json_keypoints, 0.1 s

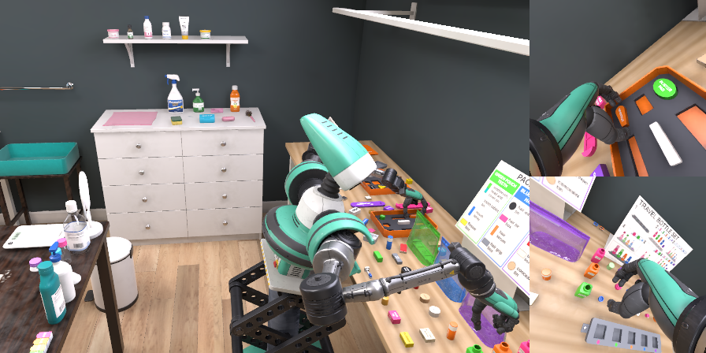R 387 -503 201, -1 1 -100, 99 -14 -1, 35, tips 15 21 124, 24 72 126, 6 72 126, -10 40 66, -21 40 59. L 610 328 37, 18 -1 -98, -98 3 -18, 54, tips 15 -13 124, 24 -81 126, 6 -82 125, -10 -43 56, -22 -42 51. Base. Camera -267 -1211 953, 11 90 -42, 99 -12 2
{"right": {"points": [387.4, -504.0, 321.3, 359.4, -499.5, 201.4, 414.1, -507.1, 201.1], "thumb": [14.9, 21.5, 123.9], "index": [23.8, 71.8, 125.5], "middle": [5.9, 71.8, 125.5], "ring": [-9.8, 40.2, 66.4], "little": [-21.1, 39.5, 59.4]}, "left": {"points": [588.8, 328.7, 154.7, 573.7, 328.7, 30.0, 646.2, 326.5, 43.1], "thumb": [14.8, -12.7, 124.0], "index": [23.6, -80.9, 125.5], "middle": [5.9, -82.0, 125.3], "ring": [-9.9, -43.1, 55.8], "little": [-21.8, -41.7, 50.7]}, "base": [0.0, 0.0, 0.000]}

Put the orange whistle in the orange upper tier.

{"right": {"points": [387.6, -503.8, 321.3, 359.8, -499.4, 201.5, 414.1, -506.9, 201.1], "thumb": [14.8, 21.6, 123.9], "ring": [-9.8, 40.4, 65.9], "little": [-21.7, 39.5, 59.6]}, "left": {"points": [588.8, 328.6, 169.2, 571.4, 328.7, 44.1, 649.0, 326.4, 58.2], "thumb": [14.8, -6.8, 124.1], "index": [23.6, -81.4, 125.7], "middle": [5.9, -81.8, 125.4], "ring": [-10.0, -43.4, 55.7], "little": [-21.0, -40.9, 51.3]}}
